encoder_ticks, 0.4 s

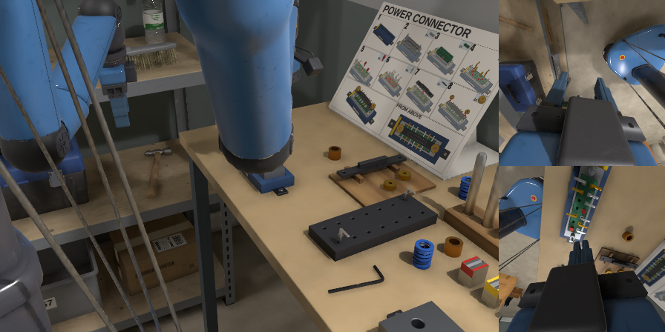R joints -36 24 92 0 -115 -62, 477 72 133, 3 2 -100, 99 13 3, 4. L joints 34 -9 129 0 -114 -69, 324 383 105, 9 6 -99, -56 -82 -10, 54. Torso joints 780. Base. Camera -201 -511 545, 62 60 -50, 69 -72 -2
1638,2322,3097,2047,744,1348,4,2440,1942,3520,2048,753,1264,54,780,0,0,2048

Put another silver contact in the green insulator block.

1572,2387,2984,2048,775,879,6,2440,1942,3520,2048,753,1265,54,780,0,0,2048
